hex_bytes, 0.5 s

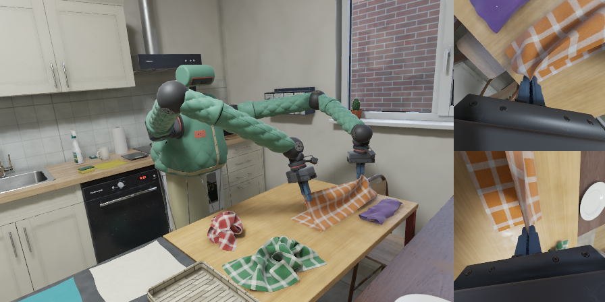R 283 467 1064, 21 94 -26, 59 -33 -74, 2. L 593 480 1299, -1 100 2, -99 -2 15, 3. Base. Camera 707, -2 23 97, 100 8 0

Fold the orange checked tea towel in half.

80F6318B36397F87F9FD972C8D292D8228287ABF86800800800
